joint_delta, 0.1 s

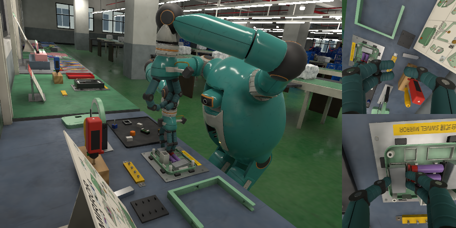R joints 107 19 -83 90 87 -81 -7, 394 108 41, 0 0 -100, -19 98 0, 27, tips 0 -24 146, 12 20 146, -12 20 146. L joints 117 83 -77 87 -73 102 62, 511 351 289, 2 0 -100, 86 50 1, 16, tips 0 17 129, 12 -16 131, -12 -16 131. Torso joints 435. Base. Camera 708 931 483, -35 -88 -31, -94 33 9

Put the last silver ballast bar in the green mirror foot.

R500499499499500500501505t500499499i500504500m500504500 L500500500500500500500499t500499500i500501500m500501500 B500500500
